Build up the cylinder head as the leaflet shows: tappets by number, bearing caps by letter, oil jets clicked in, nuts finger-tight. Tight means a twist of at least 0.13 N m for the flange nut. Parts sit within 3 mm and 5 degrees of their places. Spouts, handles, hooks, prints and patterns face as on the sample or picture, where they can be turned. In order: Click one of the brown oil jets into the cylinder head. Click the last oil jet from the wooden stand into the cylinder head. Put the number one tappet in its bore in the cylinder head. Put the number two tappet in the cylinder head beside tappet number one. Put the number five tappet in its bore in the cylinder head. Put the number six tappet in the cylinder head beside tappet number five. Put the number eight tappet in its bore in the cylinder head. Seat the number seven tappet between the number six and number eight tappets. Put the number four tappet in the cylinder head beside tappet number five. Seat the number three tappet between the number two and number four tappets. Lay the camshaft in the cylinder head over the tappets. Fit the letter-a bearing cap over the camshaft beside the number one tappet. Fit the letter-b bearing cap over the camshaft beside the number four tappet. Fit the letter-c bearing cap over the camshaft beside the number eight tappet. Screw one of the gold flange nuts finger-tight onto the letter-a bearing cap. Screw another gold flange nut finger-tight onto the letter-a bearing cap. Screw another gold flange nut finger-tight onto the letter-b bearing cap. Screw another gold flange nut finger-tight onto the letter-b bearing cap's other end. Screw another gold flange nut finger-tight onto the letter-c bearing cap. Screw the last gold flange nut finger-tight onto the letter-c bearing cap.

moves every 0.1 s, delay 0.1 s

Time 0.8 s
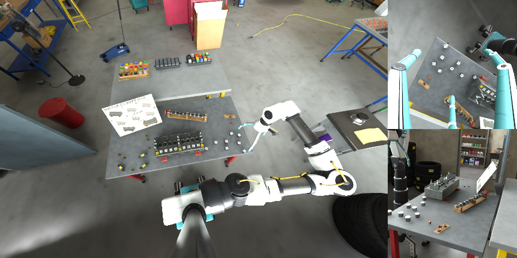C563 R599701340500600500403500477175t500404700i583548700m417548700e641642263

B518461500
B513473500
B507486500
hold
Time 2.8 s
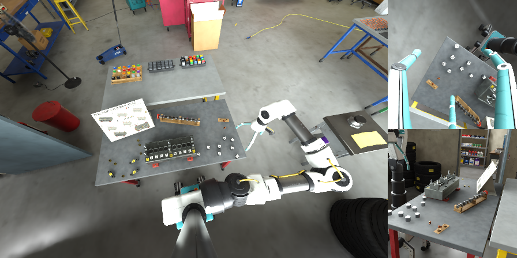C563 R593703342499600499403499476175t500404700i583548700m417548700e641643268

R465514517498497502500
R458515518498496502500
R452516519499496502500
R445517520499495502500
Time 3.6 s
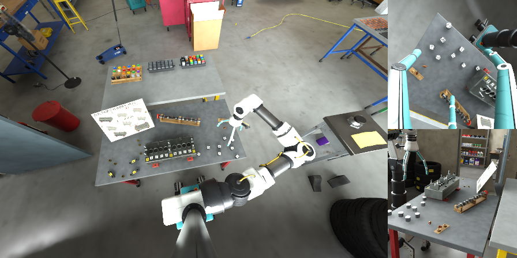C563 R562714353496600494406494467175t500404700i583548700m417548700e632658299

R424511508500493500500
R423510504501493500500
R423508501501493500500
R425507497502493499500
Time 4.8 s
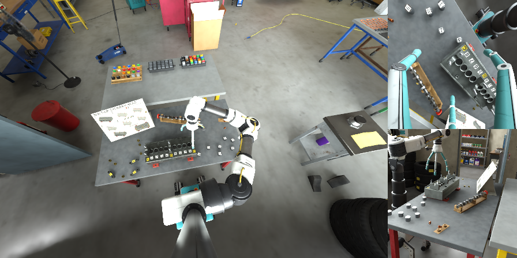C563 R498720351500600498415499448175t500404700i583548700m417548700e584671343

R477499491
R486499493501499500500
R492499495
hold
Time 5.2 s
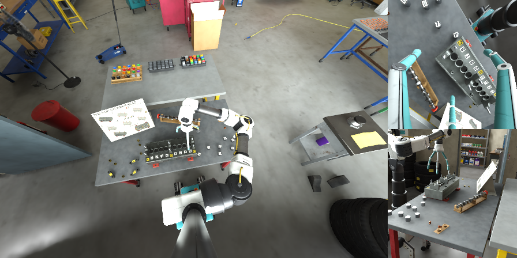C563 R491720349500600500416500446175t500404700i583548700m417548700e576672346

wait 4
R500498498
hold
hold
R499498498
hold
hold
R504501501500494500500t500505500i496498500m504498500e510493498
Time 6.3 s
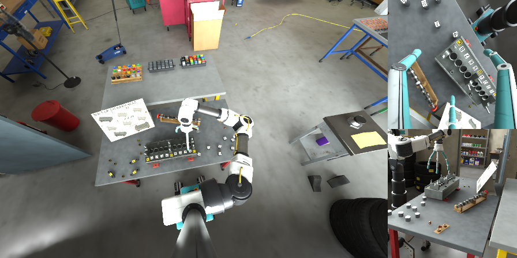C563 R491719348500600500416500446175t500404700i583548700m417548700e575672347

R510504505500488500500t500510500i491495500m509495500e519485496
R521509512501477500500t500512500i490494500m510494500e532478492
R532513518501467500500t500511500i491494500m509494500e540482487
R542518523500456500500t500511500i491495500m509494500e545489482
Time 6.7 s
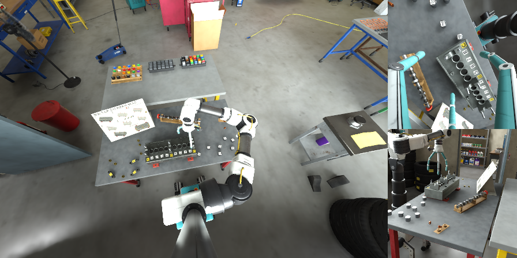C563 R495722351500600500426500433156t500416700i573542700m427542700e580668346

R550521527500448500500t500511500i490495500m510495500
R554524530500443500500t500511500i490495500m510495500
R556526531501441500500t500511500i490494500m510495500
R556527531501440500500t500511500i491494500m510494500
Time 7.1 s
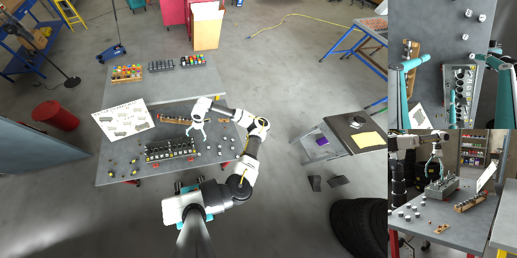C563 R511729360500600500475500403128t500430700i561536700m439535700e594665339

R556528532501440500500t500511500i490494500m510494500
R556529532501440499500t500511500i490494500m510494500
R556531532501440499500t500511500i490494500m510494500
R556532531501440499500t500511500i490494500m510494500
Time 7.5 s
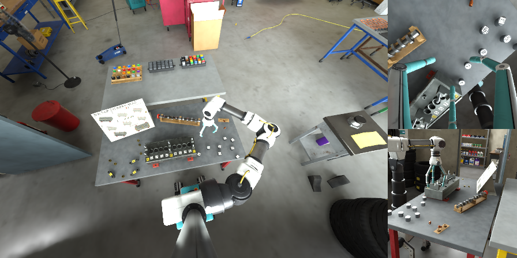C563 R529739371500600500542500409099t500445700i549528700m452528700e607667331

R556532531501439500500t500512500i490494500m510494500
R556532531501439500500t500512500i490494500m510494500
R556532531501439500500t500512500i489494500m510494500
R556532532501440499500t500512500i489494500m511494500
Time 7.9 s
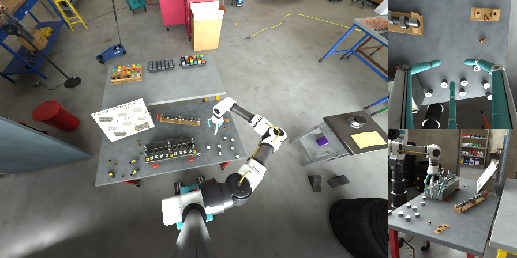C563 R548750382500600500590500456069t500460700i536521700m464521700e614668324

R556532531501440499500t500513500i489494500m511494500
R554531530501442499500t500513500i489494500m511494500
R550531528501446500500t500502499i497499499m502499499
R542528523501455500500t500513496i483490495m517490495
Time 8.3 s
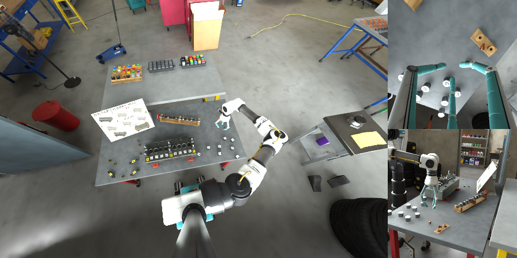C563 R566761392500600500598500521038t500476700i523513700m477513700e616670321

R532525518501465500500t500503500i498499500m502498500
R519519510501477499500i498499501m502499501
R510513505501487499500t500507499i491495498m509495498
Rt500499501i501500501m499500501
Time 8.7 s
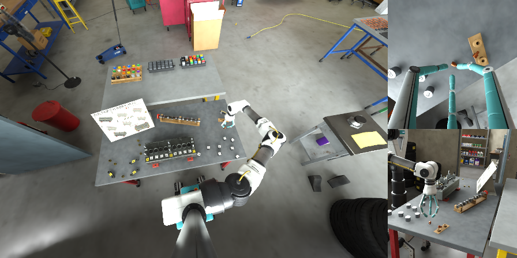C563 R576769398500600500583500556028t500480699i518510699m482510699e615673321

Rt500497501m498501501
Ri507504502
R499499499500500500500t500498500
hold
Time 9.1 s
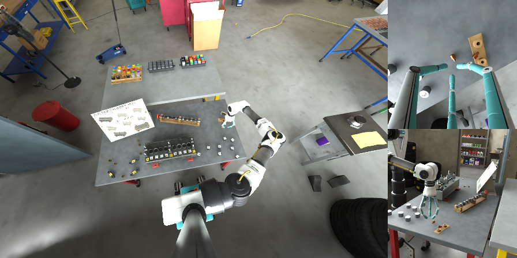C563 R577771399500600500581499559028t500479700i518510700m482510699e615673321

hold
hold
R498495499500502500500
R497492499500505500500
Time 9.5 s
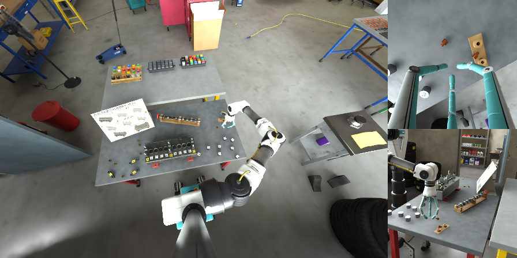C563 R577771399500600500581500559029t500479700i518510699m482510700e614673321

R495490501500513500500
R493490503500523500500
R490492505500534500500
R487495507500541500500
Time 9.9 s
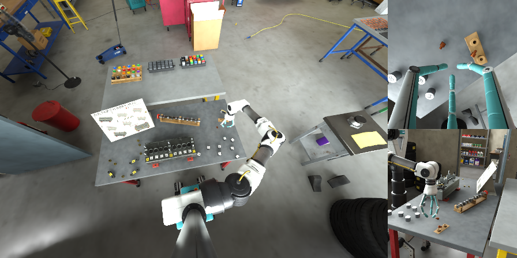C563 R575768400500600500590500544029t500479700i518510699m482510700e614673322

R487501506500540500500
R489505505500534500500
R493507503500524500500
R496507501501514500500
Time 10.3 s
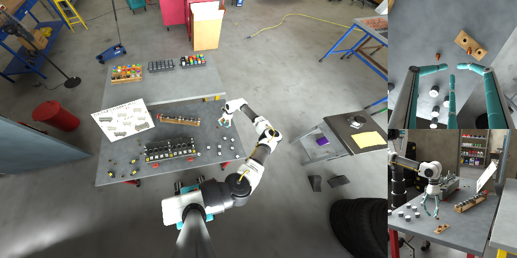C563 R572769402500600500600500503029t500479700i518510699m482510700e611674324

hold
hold
hold
hold
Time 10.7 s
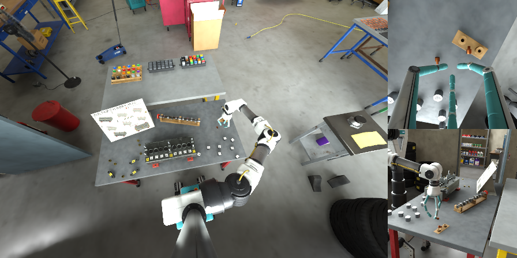C563 R571771403500600500600500494029t500479700i518510699m482510700e610675325

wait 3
R499496499500501500500
R498494499500503500500
R495491498500510500500
R492490497500517500500
R488490497500527500500
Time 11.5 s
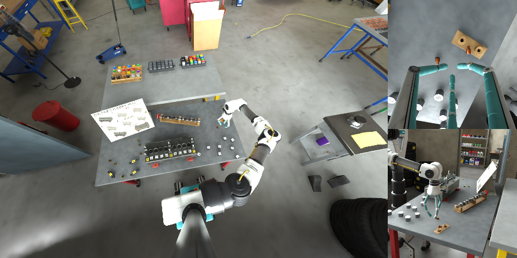C563 R571770403500600500600500491029t500479700i518510699m482510700e610675325

R485492496500536500500
R481494496500545500500e494499506
R480497495500550500500
R480500495500549500500
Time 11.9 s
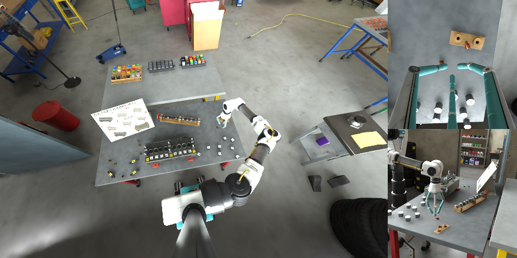C563 R567768402500600500590500455029t500479700i518510699m482510700e610675325

R482503495500545500500
R485505496499537500500
R488506497500528500500
R493506498500518500500
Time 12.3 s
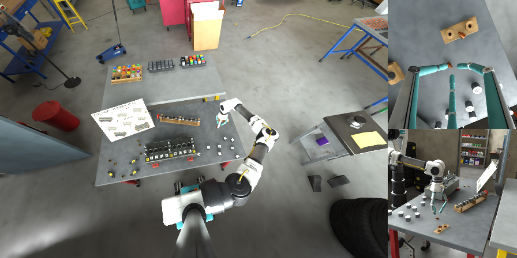C563 R561769401500600500555500417029t500479700i518510699m482510700e608675327

R496506498
R498504498500504500500
hold
hold
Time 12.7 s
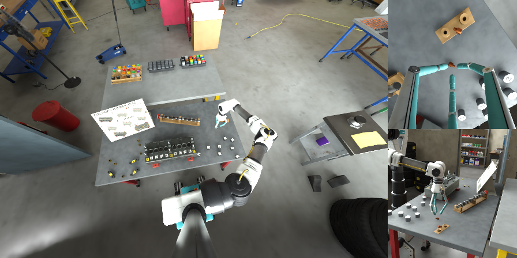C563 R559771400500600500541500409029t500479700i518510699m482510700e607677328

hold
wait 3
R498501501
R497504504
R496511507500501500500
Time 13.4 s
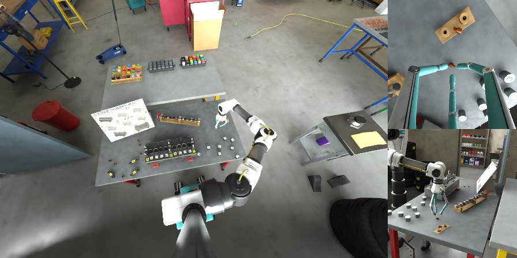C563 R559772401500600500541500409029t500479700i518510699m482510700e607677328

R495517508
R496520506
R497519504501501500500
R499515501
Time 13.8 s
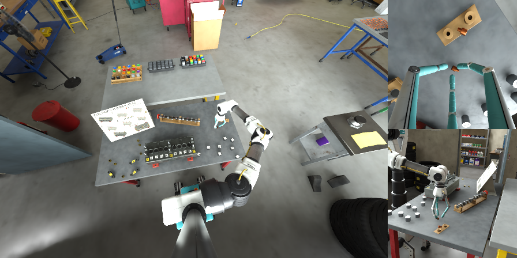C563 R558777403500600499540500408029t500479700i518510699m482510700e603679330

R499510499
hold
R499501499
hold
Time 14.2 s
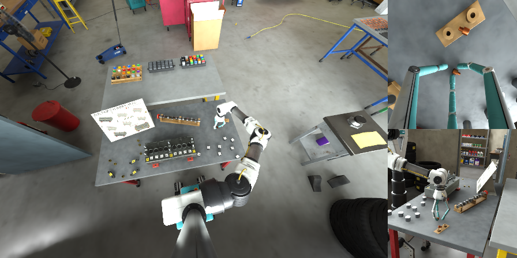C563 R558781404500600500540500408029t500479700i518510699m482510700e602681330

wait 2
Rt500503500i498499500m503499500
Rt500505500i496498500m504498500
Rt500505500m504497500
Rt500505500i496498500m504497500
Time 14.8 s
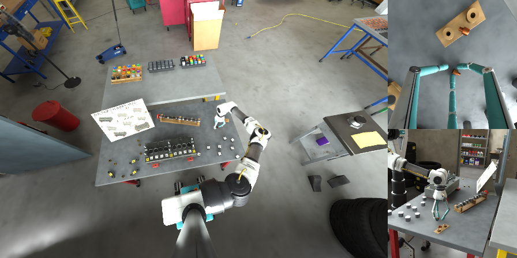C563 R558781404500600500540500408024t500482700i516509699m484509700e602682330

Rt500505500i496498500m504497500
Rt500505500i496498500m505498500
Rt500505500i501500500m501500500
Rt500505500i501500500
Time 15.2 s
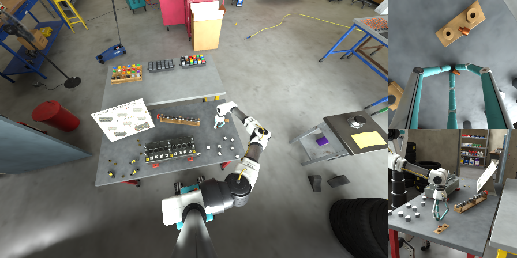C563 R558781404500600500540500408014t500488700i513507700m488506700e602682330

Rt500505500
Rt500505500i499500500
Rt500501499i497499499m503499499
Rt500504498i492496497m509496497
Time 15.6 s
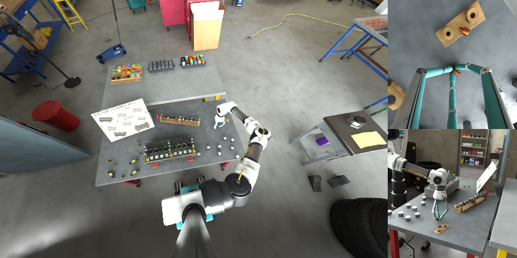C563 R558781404500600500540500408011t500495700i514508700m488506700e602682330

Ri491495497m509495497
hold
R499497499
R499493499m508497497
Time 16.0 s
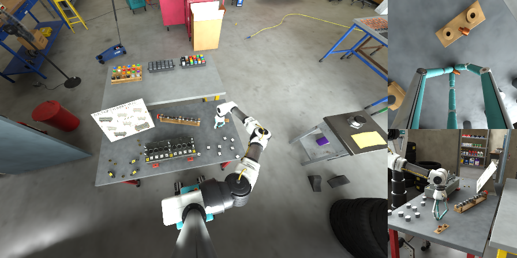C563 R558781404500600500540500408007t500496698i513506699m489505699e602682330

R498488498
R495478494501500500500t500504498m509497497
R490469489502501500500
R481459481504501501500i491497497
